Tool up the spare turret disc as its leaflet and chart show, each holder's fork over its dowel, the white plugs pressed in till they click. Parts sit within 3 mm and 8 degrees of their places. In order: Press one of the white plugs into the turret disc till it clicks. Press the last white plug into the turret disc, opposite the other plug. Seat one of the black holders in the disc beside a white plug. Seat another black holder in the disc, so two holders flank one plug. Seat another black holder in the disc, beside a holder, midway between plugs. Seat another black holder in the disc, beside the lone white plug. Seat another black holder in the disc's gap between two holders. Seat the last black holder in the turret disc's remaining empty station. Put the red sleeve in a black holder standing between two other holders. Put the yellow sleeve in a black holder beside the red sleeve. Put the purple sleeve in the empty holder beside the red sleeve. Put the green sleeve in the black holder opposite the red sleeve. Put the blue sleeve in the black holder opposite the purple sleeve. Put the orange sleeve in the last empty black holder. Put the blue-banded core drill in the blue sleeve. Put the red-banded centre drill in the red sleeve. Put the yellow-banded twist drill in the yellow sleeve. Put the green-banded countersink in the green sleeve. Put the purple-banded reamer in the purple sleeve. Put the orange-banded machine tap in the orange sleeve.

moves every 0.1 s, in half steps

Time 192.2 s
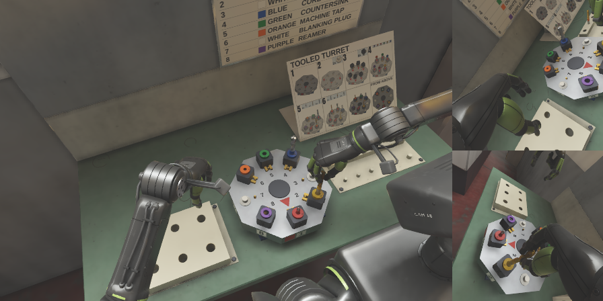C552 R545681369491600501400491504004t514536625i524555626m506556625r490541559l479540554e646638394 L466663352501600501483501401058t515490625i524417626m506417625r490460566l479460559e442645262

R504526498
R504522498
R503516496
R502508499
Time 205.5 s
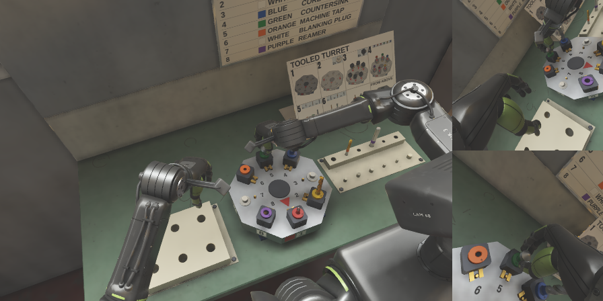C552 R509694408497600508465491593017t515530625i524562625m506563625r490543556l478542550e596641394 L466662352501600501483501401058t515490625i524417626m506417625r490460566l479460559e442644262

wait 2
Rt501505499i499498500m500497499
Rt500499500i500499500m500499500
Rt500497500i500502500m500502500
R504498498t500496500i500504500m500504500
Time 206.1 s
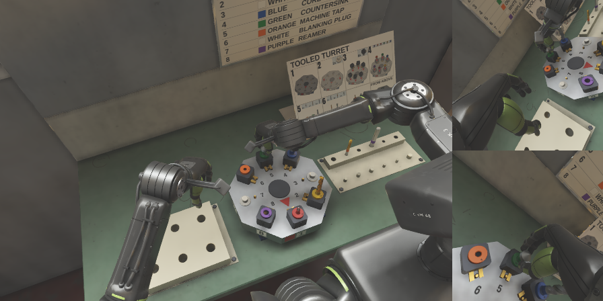C552 R509694408497600508465491593020t515528625i524563626m506563626r490543556l478542550e596641394 L466663352501600501483501401058t515490625i524417626m506417625r490460566l479460559e442644262

Rt500491500i500510500m500510500r500499502l500499501
R502496499t500493500m500508500r500500504l501498505
R502486499i500505500m500505500r500499504l500499504
R504472498t500500499i499501500r500497504l501498504
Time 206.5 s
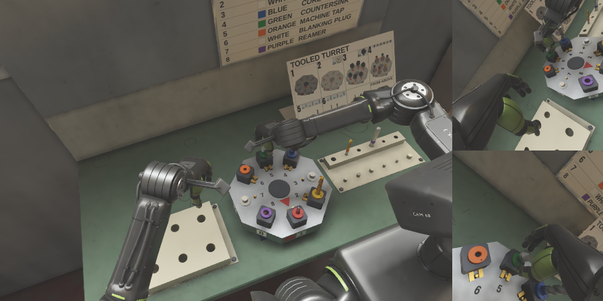C552 R509693408497600508465491593036t515521625i524572626m506572626r490542560l478540554e596640394 L466663352501600501483501401058t515490625i524417626m506417625r490460566l479460559e442644262

R504450498r500497504l500499504
R506432499r500499505l501499504
R523430502l500501503
R541434507r500500502l501500502
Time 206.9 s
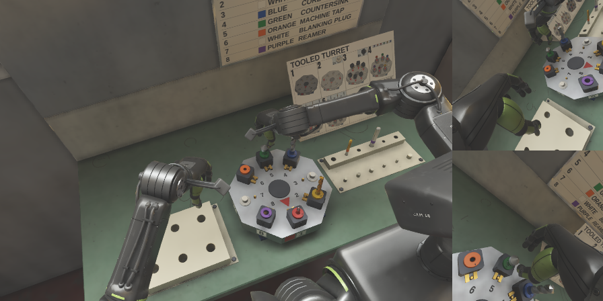C552 R510681408497600508465491593035t515522624i523572626m506572626r490540565l479539558e598634393 L466663352501600501483501401058t515490625i524417626m506417625r490460566l479460559e442644262

R561450511r500500501
R575466514
R590482518
R600494520
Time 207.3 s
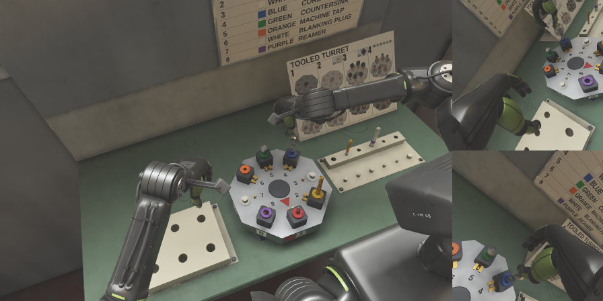C552 R526673412496600509465491593035t515522624i523572626m506572626r490540566l479539559e614630395 L466662352501600501483501401058t515490625i524417626m506417625r490460566l479460559e442644262

R606504519
R606510519499500498500
R606516519
R604520520
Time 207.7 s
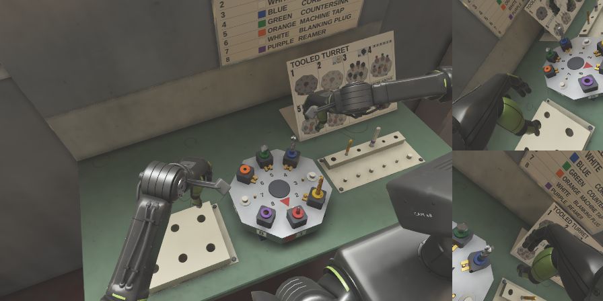C552 R549675416497600509465491593035t515522624i523572626m506572626r490540566l479539559e637633395 L466662352501600501483501401058t515490625i524417626m506417625r490460566l479460559e442644262

R604522520
R604524520
R604524520
R604522520
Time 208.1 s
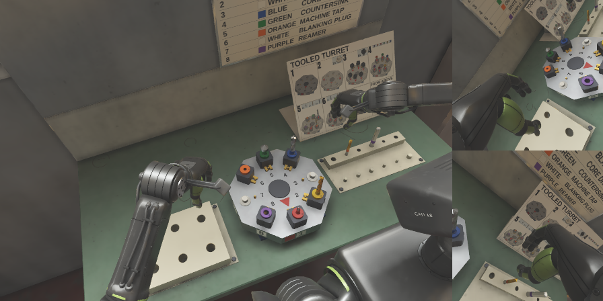C552 R572681421497600508465491593035t515522624i523572626m506572626r490540566l479539559e659639388 L466662352501600501483501401058t515490625i524417626m506417625r490460566l479460559e442644262

R604522520
R603524518
R599528518
R590536518
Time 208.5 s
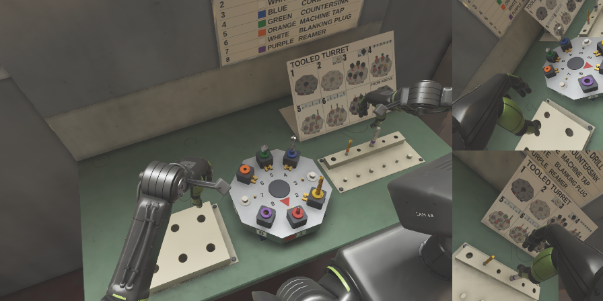C552 R594686426497600508465491593035t515522624i523572626m506572626r490540566l479539559e678645375 L467662352501600501483501401058t515490625i524417626m506417625r490460566l479460559e442644262

R568546513
R543554507
R519554502
R504550498
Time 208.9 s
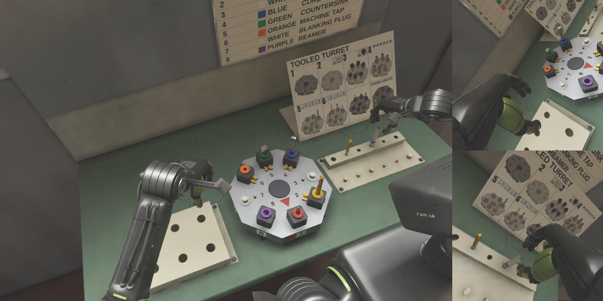C552 R604698428497600508465491593035t515522624i523572626m506572626r490540566l479539559e684649368 L467662352500600501483501401058t515490625i524417626m506417625r490460566l479460559e442644262

R501536497
R501520497
R501508497
hold
